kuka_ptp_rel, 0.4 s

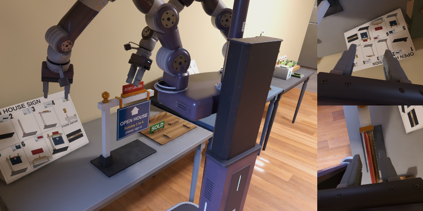R joints -55 30 6 107 47 25 97, 269 236 384, -7 44 -89, 99 14 -1, 37. L joints 78 21 16 101 36 42 -123, 231 576 405, 41 2 -91, 28 95 14, 56. Torso joints 826. Base. Camera -633 802 746, 71 -57 -40, -60 -80 6

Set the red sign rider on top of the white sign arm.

R: PTP_REL {A1 4.05, A2 -6.15, A3 -4.15, A4 1.75, A5 -10.08, A6 8.34, A7 7.89}
R: GRIP(59.6)
L: PTP_REL {A1 -0.01, A2 0.15, A3 -0.03, A4 -0.14, A5 -0.04, A6 0.04, A7 0.07}
